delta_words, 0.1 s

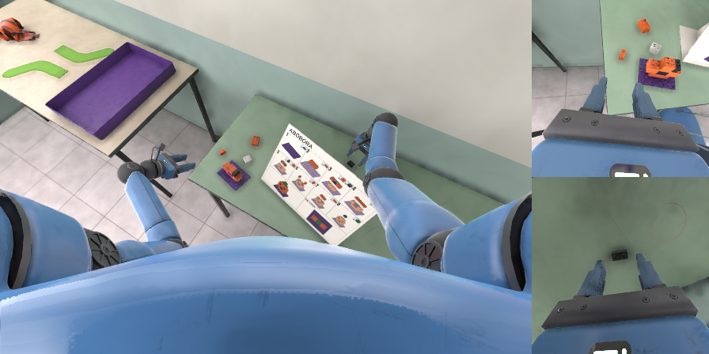R 402 835 471, -11 99 -8, -64 -1 77, 55. L -320 771 417, 52 65 55, 72 0 -69, 46. Base. Camera 891, 0 91 41, 100 0 0

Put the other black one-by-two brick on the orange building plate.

R left 3 down 5 near 1 tipaway 0 L right 0 B500500500
